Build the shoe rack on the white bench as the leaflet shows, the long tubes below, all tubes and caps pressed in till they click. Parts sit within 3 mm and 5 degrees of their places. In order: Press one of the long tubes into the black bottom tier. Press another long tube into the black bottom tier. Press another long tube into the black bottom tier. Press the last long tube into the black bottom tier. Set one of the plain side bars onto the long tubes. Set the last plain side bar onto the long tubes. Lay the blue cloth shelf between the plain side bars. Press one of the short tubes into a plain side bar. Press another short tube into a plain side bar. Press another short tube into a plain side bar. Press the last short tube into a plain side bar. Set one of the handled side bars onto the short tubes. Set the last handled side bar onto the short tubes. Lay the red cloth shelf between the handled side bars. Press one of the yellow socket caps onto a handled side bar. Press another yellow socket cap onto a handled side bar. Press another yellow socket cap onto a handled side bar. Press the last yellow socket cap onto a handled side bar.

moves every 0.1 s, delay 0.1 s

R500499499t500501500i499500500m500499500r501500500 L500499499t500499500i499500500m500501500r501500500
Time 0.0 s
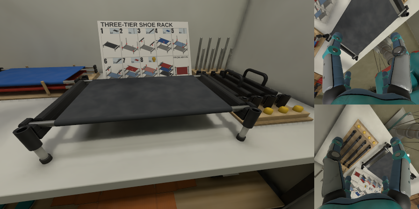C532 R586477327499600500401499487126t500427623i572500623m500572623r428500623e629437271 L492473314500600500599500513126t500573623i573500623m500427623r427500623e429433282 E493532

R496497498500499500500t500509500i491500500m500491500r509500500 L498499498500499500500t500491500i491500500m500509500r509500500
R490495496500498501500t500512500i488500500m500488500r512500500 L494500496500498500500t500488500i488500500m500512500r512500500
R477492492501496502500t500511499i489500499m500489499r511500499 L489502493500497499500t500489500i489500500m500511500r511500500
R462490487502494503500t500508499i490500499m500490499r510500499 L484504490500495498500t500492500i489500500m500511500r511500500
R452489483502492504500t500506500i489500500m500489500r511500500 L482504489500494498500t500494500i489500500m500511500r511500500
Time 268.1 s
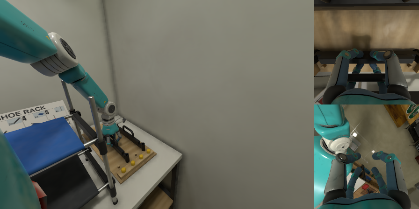C523 R532435148514598487432500427040t500473623i527500623m500527623r473500623e590409165 L440615383500600500600500504025t500520622i520500622m500481622r481500622e428503343 E543523

Lt500467476i458500464m500542463r541500464
Lt500464468i456500452m500545450r544500452
Lt500466470i456500454m500544452r543500455
Lt500467473i457500456m500543454r542500457
Lt500468473
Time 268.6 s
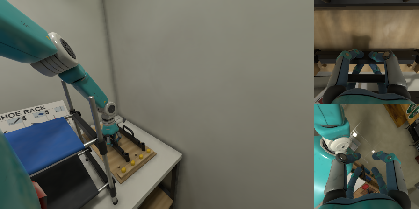C523 R532435148514598487432500427040t500473623i527500623m500527623r473500623e590409165 L440615384500600500600500504020t500516621i518500621m500483622r483500621e428503343 E543523

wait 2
L500492500
L500484500
L500474500
L500466499
L500457499
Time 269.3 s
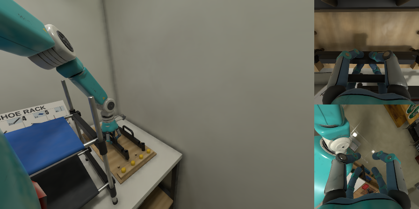C523 R532435148514598487432500427040t500473623i527500623m500527623r473500623e590409165 L440609383500600500600500504020t500516621i518500621m500483622r483500621e426496344 E543523

L500450498t500468474r542500458
L500448497
L500448495
L500449494e475465488
L500449493e472471485
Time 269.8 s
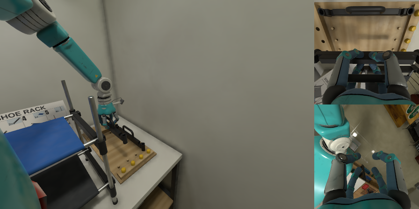C523 R532435148514598487432500427040t500473623i527500623m500527623r473500623e590409165 L440581382500600500600500505020t500516621i518500621m500483622r483500621e415469342 E543523

L500448492
L500449491
L500449489
L500450487500500500500
L500451485t500469475i457500457
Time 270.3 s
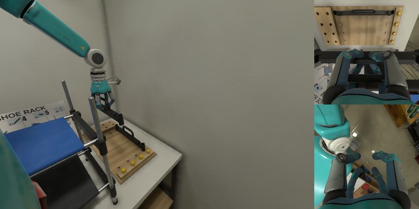C523 R532435148514598487432500427040t500473623i527500623m500527623r473500623e590409165 L440554377500600500600500505020t500516621i518500621m500483622r483500621e400457331 E543523

L499451483
L499452480
L499454476
L498457473
L497459470e479506476
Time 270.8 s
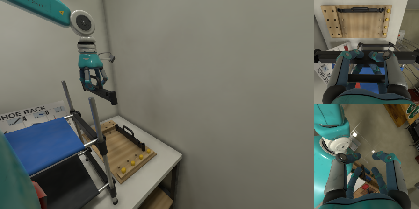C523 R532435148514598487432500427040t500473623i527500623m500527623r473500623e590409165 L440531367500600500600500504020t500516621i518500621m500483622r483500621e389455320 E543523

L496461467e480508476
L496462465
L496465463
L496471464
L497484474
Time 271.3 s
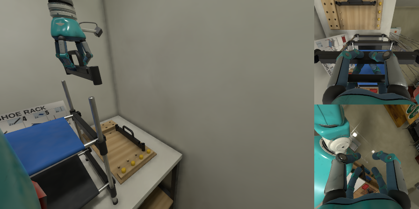C523 R532435148514598487432500427040t500473623i527500623m500527623r473500623e590409165 L438510349500600500600500504020t500516621i518500621m500483622r483500621e379458307 E543523

L499497485
L500505494
L500508498
L500506500
L500502500
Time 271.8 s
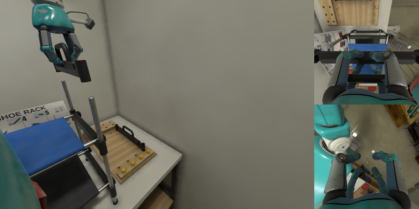C523 R532435148514598487432500427040t500473623i527500623m500527623r473500623e590409165 L437509340500600500600500504020t500516621i518500621m500483622r483500621e376460302 E543523

hold
hold
hold
L503505498500500502500
L506510496500500504500
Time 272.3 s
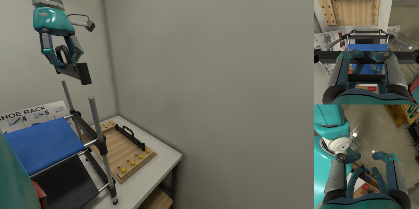C523 R532435148514598487432500427040t500473623i527500623m500527623r473500623e590409165 L438510340499600500600501504020t500516621i518500621m500483622r483500621e376459303 E543523

L505511497
L502509499
L500509499
L500509499
L500507500
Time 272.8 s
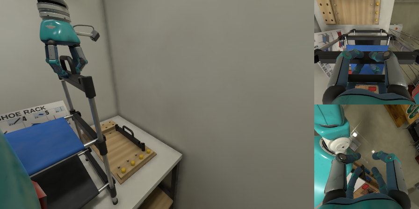C523 R532435148514598487432500427040t500473623i527500623m500527623r473500623e590409165 L439516339496600500600504504020t500516621i518500621m500483622r483500621e377458305 E543523

L500505500t500469476i457499456m501543453r542499459
hold
hold
hold
L500501499
L500504500i457499456r542499459
